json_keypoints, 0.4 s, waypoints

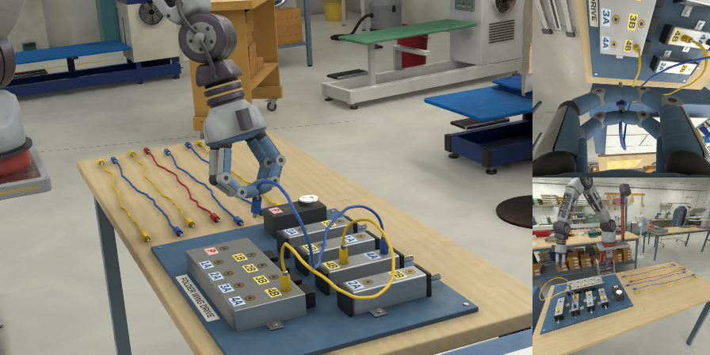R 547 -449 225, 11 -28 -95, 98 16 7, 0, tips 18 -4 131, 18 5 132, -18 7 130, -18 -8 131. Base. Camera 151 -1615 661, 32 89 -31, 93 -36 -7
{"arm": {"points": [533.3, -415.6, 339.5, 537.1, -450.8, 224.4, 556.8, -447.5, 225.8], "thumb": [18.4, -3.9, 130.9], "index": [18.4, 4.8, 131.6], "middle": [-18.4, 7.3, 130.3], "ring": [-18.4, -7.6, 130.5]}, "base": [0.0, 0.0, 0.000]}

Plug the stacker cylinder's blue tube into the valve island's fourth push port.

{"arm": {"points": [516.5, -358.4, 239.1, 522.4, -424.6, 138.6, 542.3, -421.0, 139.4], "thumb": [18.4, 20.1, 107.4], "index": [18.4, -31.0, 93.1], "middle": [-18.4, -27.0, 96.1], "ring": [-18.4, 27.0, 95.9]}, "base": [0.0, 0.1, 0.000]}
